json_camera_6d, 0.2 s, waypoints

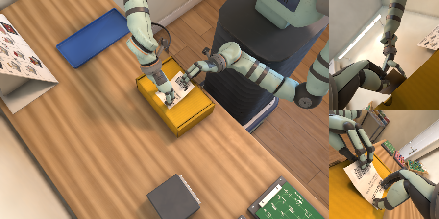R -1 -48 988, -1 42 91, 56 76 -34, 36, tips 13 15 104, 18 64 105, 4 64 105. L 67 -94 996, -73 67 16, 31 11 94, 0, tips 13 -38 103, 18 -46 105, 3 -47 104. Base. Camera 979, -1 -40 -92
{"right": {"position": [-0.001, -0.048, 0.988], "rotation": [0.831, -0.501, 0.240, 0.556, 0.758, -0.342], "gripper": 0.036, "thumb": [0.013, 0.015, 0.104], "index": [0.018, 0.064, 0.105], "middle": [0.004, 0.064, 0.105]}, "left": {"position": [0.067, -0.094, 0.996], "rotation": [-0.612, -0.736, 0.289, 0.313, 0.110, 0.943], "gripper": 0.000, "thumb": [0.013, -0.038, 0.103], "index": [0.018, -0.046, 0.105], "middle": [0.003, -0.047, 0.104]}, "base": [0.000, 0.000, 0.000]}

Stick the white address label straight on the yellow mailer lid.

{"right": {"position": [0.003, -0.043, 0.995], "rotation": [0.817, -0.527, 0.233, 0.576, 0.744, -0.338], "gripper": 0.037, "thumb": [0.013, 0.014, 0.104], "index": [0.018, 0.064, 0.106], "middle": [0.004, 0.064, 0.105]}, "left": {"position": [0.067, -0.094, 0.996], "rotation": [-0.612, -0.736, 0.289, 0.313, 0.110, 0.943], "gripper": 0.000, "thumb": [0.016, -0.049, 0.098], "index": [0.017, -0.037, 0.101], "middle": [0.004, -0.042, 0.102]}, "base": [0.000, 0.000, 0.000]}
